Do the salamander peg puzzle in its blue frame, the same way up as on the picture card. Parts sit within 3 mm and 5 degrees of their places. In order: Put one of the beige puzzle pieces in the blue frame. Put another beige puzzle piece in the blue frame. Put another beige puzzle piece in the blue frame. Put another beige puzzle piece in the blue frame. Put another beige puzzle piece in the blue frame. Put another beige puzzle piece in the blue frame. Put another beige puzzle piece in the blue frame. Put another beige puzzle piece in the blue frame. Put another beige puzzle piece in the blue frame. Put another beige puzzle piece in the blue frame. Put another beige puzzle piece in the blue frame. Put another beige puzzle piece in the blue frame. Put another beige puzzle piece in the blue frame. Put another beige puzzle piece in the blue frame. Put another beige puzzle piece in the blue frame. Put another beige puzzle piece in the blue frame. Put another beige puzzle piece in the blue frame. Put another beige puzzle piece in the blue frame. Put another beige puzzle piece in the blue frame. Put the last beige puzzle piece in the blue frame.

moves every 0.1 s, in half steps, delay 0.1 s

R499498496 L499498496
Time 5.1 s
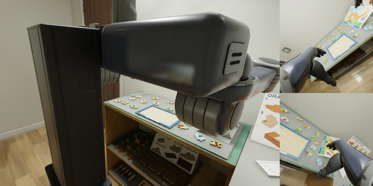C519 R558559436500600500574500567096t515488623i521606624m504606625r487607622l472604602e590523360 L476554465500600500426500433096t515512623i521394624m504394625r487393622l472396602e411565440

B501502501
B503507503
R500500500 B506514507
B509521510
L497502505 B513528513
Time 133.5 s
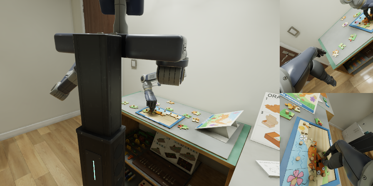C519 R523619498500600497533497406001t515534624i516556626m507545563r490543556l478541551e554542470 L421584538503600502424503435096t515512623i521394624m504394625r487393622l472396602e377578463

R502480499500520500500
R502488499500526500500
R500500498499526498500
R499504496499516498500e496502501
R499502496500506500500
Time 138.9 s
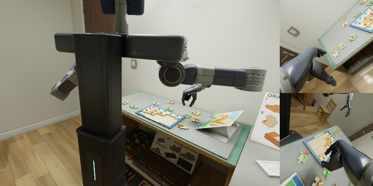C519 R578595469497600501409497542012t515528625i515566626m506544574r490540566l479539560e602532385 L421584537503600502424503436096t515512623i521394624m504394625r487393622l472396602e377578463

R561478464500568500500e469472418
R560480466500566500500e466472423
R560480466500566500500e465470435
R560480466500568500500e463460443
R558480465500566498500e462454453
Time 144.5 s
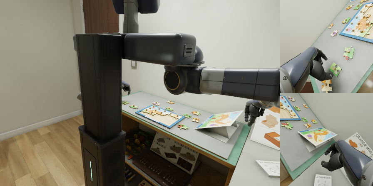C519 R625585400501600503530497595012t515528625i515566626m506544574r490540566l479539560e573520312 L468611545504600501411504455028t515485624i515427625m506457574r490460567l479461560e413588471

L495542503t500491500i500504500
L498524500500498500500t500498500i500501500
L498512500t501493498i501512497m500500499r500500498l500500499
Lt500499500i500502500m500499500r500500499l500501500
L499500498t500496500i499501500l500501500
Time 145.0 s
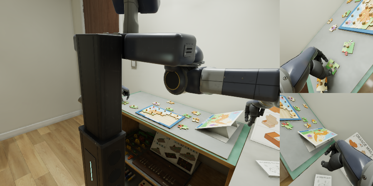C519 R625585400501600503530497595012t515528625i515566626m506544574r490540566l479539560e573520312 L467620547503600501411504454013t516475624i516437624m506457573r490460566l479461559e416591468

Lr500500501l500500501
Lt500490498i501509498r499500500l500499499
Lt502476492i504525491m500500497r500500497l501499498
Lt500496500i500503500m500501500r499500500l501500500
Lt499507502i498490503m500500501r500500501l500500501
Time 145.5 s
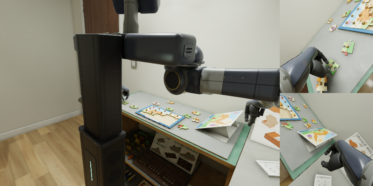C519 R625585400501600503530497595012t515528625i515566626m506544574r490540566l479539560e573520312 L467620546503600501411504454000t516465622i517444623m506456573r490460565l479461559e416591467

L498500500
Lm500500501
L498500500
Li500499500
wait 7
L500510498
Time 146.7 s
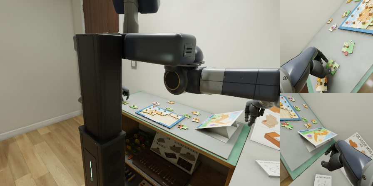C519 R625585400501600503530497595012t515528625i515566626m506544574r490540566l479539560e573520312 L467620547503600501411504454011t515472624i515435626m506456574r490460566l478461560e416591468

L500522498t500496500i500505500
L500522498
L498514500t500496500i500506500
L498506500t500496500i501506500
Li501506500
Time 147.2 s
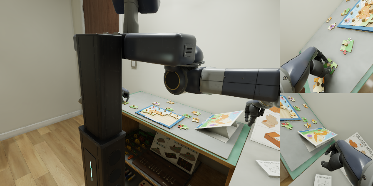C519 R625585400501600503530497595012t515528625i515566626m506544574r490540566l479539560e573520312 L468624546503600501411504454005t515468624i515439626m506457574r490460566l478461560e417592466

Lt500496500i501506500
Lt500498499i500504498
Lt501491497i502510496m500500498r500500498l501500498
Lt502485494i503515493m500500497r500500497
L498498500t502483494i503516493m500500497l501500497
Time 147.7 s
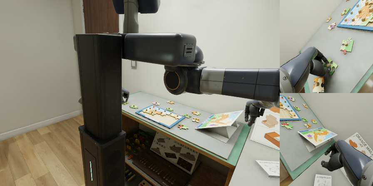C519 R625585400501600503530497595012t515528625i515566626m506544574r490540566l479539560e573520312 L468624546503600501411504454001t515467624i516444625m506457574r490460566l478461559e417593466

L498488500m500500497r500500497
L499474498i502516494m500500497r500500497l501500497
L504454493500496500500m500500497
L510444486500488500500m500500497r500500497l500500498e498498501
L520458470500474500500m500500497l500500498e516516479
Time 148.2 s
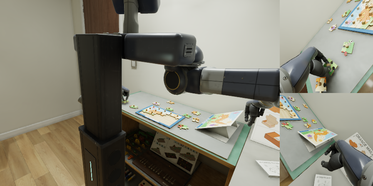C519 R625585400501600503530497595012t515528625i515566626m506544574r490540566l479539560e573520312 L468619546503600501412504453000t515465624i516444625m506456569r490460561l479461555e415591467

L534478455500462500500e532532457
L541490446500454500500m500500497r500499497l500499498e550542443
L543496445500452500500e568546437
L543500445500452500500
L540500450500454500500m500499498r500499499l500499499
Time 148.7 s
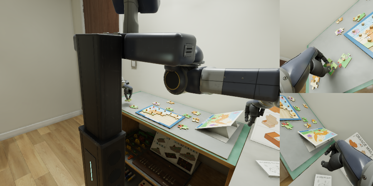C519 R625585400501600503530497595012t515528625i515566626m506544574r490540566l479539560e573520312 L477613534502600503434504425000t515466624i516444625m506456565r490459558l478460552e427600455

L531498458500462500500e588524446
L525498467500468502500e533508469
L523500467500470502500t503484495r500499499l500499499e479496493
L524502463498468500500e469494500
L530502456498464500500
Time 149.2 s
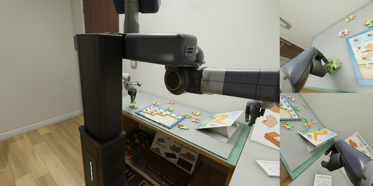C519 R625585400501600503530497595012t515528625i515566626m506544574r490540566l479539560e573520312 L487612523501600504465504406001t515466624i516444625m506455563r490458557l478459551e440605444

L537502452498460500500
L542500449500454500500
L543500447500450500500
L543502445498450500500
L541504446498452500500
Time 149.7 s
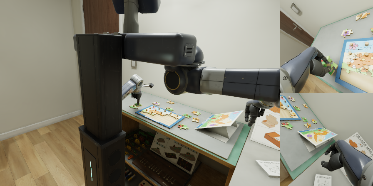C519 R625585400501600503530497595012t515528625i515566626m506544574r490540566l479539560e573520312 L497612510500600504505504400001t515466624i516444625m506455563r490458556l478458551e445606444

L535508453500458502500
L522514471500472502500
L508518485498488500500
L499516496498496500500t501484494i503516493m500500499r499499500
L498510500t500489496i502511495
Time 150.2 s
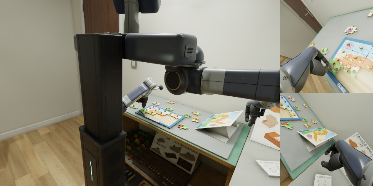C519 R625585400501600503530497595012t515528625i515566626m506544574r490540566l479539560e573520312 L506615500498600504536504407000t516460623i517450624m506455563r490458556l478458551e457607442

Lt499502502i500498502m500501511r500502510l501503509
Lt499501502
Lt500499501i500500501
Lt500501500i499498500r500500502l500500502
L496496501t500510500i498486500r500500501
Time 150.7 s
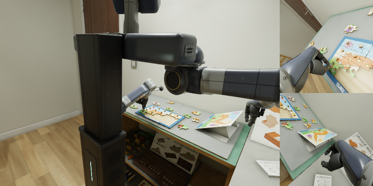C519 R625585400501600503530497595012t515528625i515566626m506544574r490540566l479539560e573520312 L506616500498600504536504407000t515462624i517448626m506457573r490460565l479461559e457607442

L496490501t500511500
L492480506500506500500
L486470513500516500500
L477466525500528500500
L468468535500540500500
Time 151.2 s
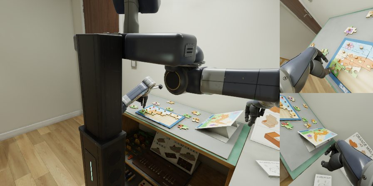C519 R625585400501600503530497595012t515528625i515566626m506544574r490540566l479539560e573520312 L504612501498600503531504405011t515472624i515435626m506456574r490460566l478461559e458606441

L463470538500544498500
L464472536502544499500
L469474533502540500500
L471476532500536500500
L474478530500534500500
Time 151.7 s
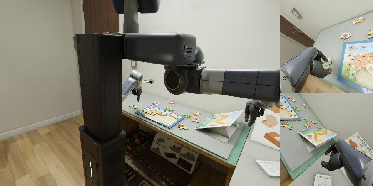C519 R625585400501600503530497595012t515528625i515566626m506544574r490540566l479539560e573520312 L496604511500600504492504400012t515472624i515434626m506456574r490460566l479461559e454607442

L474480528500534500500
L473480526500532500500
L473480526502530500500
L475480527500532500500e588482537
L472480530500536500500e588474558
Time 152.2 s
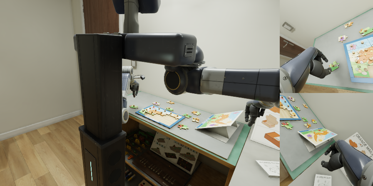C519 R625585400501600503530497595012t515528625i515566626m506544574r490540566l479539560e573520312 L490599519501600503462503408012t515472624i515434626m506456574r490460566l479461559e470605444

L471478532500538500500e571470576
L471478532502538500500e550468587
L475480527502530500500e520478575
L480484520500522500500e490490555
L483486516502514500500e449508538
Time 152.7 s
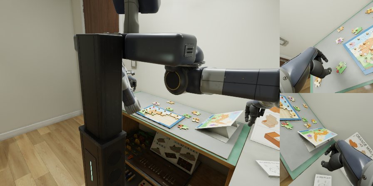C519 R625585400501600503530497595012t515528625i515566626m506544574r490540566l479539560e573520312 L483593527502600503434504425012t515472624i515434626m506456574r490460566l479461559e487598464

L487492511502510500500e414524521
L490496506500510500500e411522516
L490496508499512498500e423512517
L486492513499516498500e425502526
L483488518500522498500e421494533
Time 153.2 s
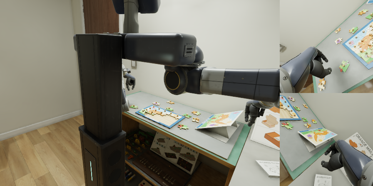C519 R625585400501600503530496595012t515528625i515566626m506544574r490540566l479539560e573520312 L480591530502600503425504434012t515472624i515434626m506456574r490460566l479461559e468601471

L478482523500528500500e415486542
L472478530500534500500e410472551
L470480529500532500500e425470545
L478486521500524498500e449476530
L489490510500514498500e473486516
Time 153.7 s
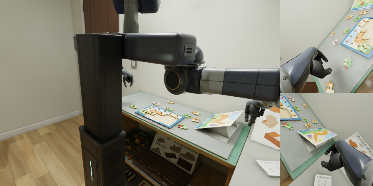C519 R625585400501600503530497595012t515528625i515566626m506544574r490540566l479539560e573520312 L475586537503600501410503456012t515472624i515434626m507456574r490460566l479461559e446596483

hold
L498498500
hold
hold
L505506489502504499500e493506486
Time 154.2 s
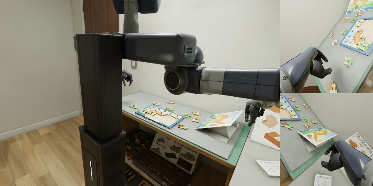C519 R625585400501600503530497595012t515528625i515566626m506544574r490540566l479539560e573520312 L474585539504600501408504462012t515472624i515434626m506456574r490460566l479461559e442594485

L515516473507508498500e488516468
L530532448512514495500e491532438
L548546426515520491500e513544408
L558554412517526490500
L561558408519528488500
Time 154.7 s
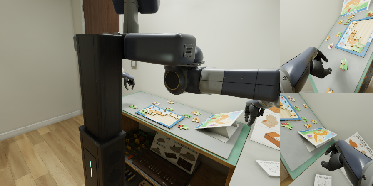C519 R625585401501600503530497595012t515528625i515566626m506544574r490540566l479539560e573520312 L479590531507600507405509470012t515472624i515434626m506456574r490460566l479461559e442601472

L561560408518528486500
L558560410516526486500
L552558416514524485500
L546554425512522486500
L531544450508516492500
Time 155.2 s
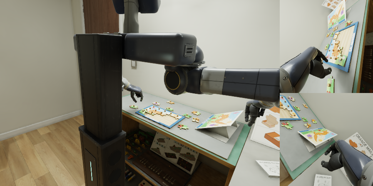C519 R625585400501600503530497595012t515528625i515566626m506544574r490540566l479539560e573520312 L498608504524595521403525500012t515472624i515434626m506456574r490460566l479461559e459606434

L515534475505510495500
L502522490
L498510500
hold
L498500500
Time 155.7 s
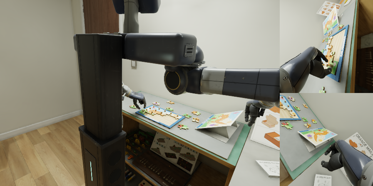C519 R625585400501600503530497595012t515528625i515566626m506544574r490540566l479539560e573520312 L503616497530592523405529509012t515472624i515434626m506456574r490460566l479461559e464602421

hold
hold
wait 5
L496500501
hold
hold
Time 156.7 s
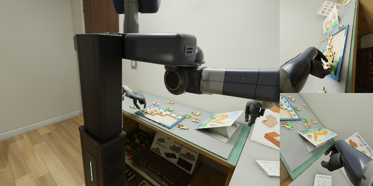C519 R625585400501600503530497595012t515528625i515566626m506544574r490540566l479539560e573520312 L503616497530593523405529509012t515472624i515434626m506456574r490460566l479461559e464602421

hold
L503516503
L509530506t500496500i501505500
L507526506t500495500
L501516504t500495500i501506500
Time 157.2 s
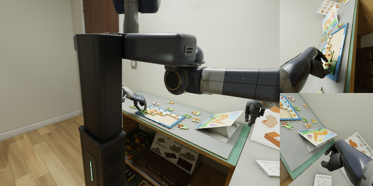C519 R625585400501600503530497595012t515528625i515566626m506544574r490540566l479539560e573520312 L505620498530593523405529509010t515471624i516436626m506456574r490460566l479461559e464602421

Lt500496500i500506500
Lt500496500i500506500
Lt500496500i500501499
Lt500496500i500500499
Lt499500500i501504499
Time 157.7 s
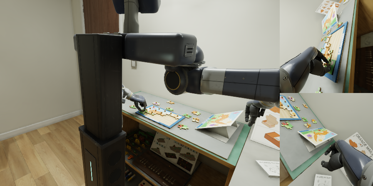C519 R625585400501600503530497595012t515528625i515566626m506544574r490540566l479539560e573520312 L505621498530593523405529509002t515465625i516440626m506456574r490460566l479461559e464602421

L498500501t500494498i501512497m500500499r500500499
Lt501489496i503518495m500500497r500500497l501500497
L498494500t502484494i504521493
L496484499t502484494m500500497r500500497
L496470501498498501500t501483494m500500497r500500497l501500498
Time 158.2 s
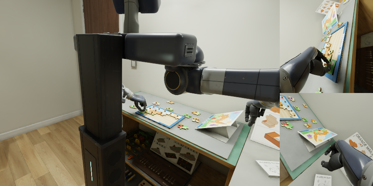C519 R625585400501600503530497595012t515528625i515566626m506544574r490540566l479539560e573520312 L505621498530593523405529509000t516464624i519443626m507456571r490460563l479461557e464602421

L498460501494498507500m500500497r500500497l501500498
L503464503483494516500t504489497i496512495m500500497r500500497l500500498
L507476506475490525500t508493498i495507497m500500497r500500497l500500498
L504492507472488528500m500500497l500500498
L502506509473488526500t502495499i500505498m500500497r500499498l500499498
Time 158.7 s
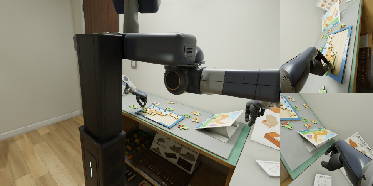C519 R625585400501600503530496595012t515528625i515566626m506544574r490540566l479539560e573520312 L506613499515598511401515500000t515460623i517449624m507456567r490460559l479461554e458605432

L501514504481492516500t501493498i501507497m500500497r500499498
L500514502t500499501i500500501m500501509r500500508l500500507
L499506498500498500500t501498501l500501507
hold
L498498500500500500500t501499500
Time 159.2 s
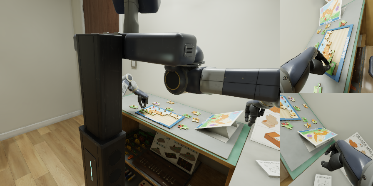C519 R625585400501600503530496595012t515528625i515566626m506544574r490540566l479539560e573520312 L506616499504600501400504493000t514460624i517448626m507457573r491460565l479461559e454606442

L498500501t502495498i501506498m500499499r499499498l500500499
Lm500500497r500500497l500500498
L498498500t501496499i500505499r500500498
L498494500t501501500i500499500m500501499
L497490503500498500500t501508500i499490500m500500502r500500501l500500501
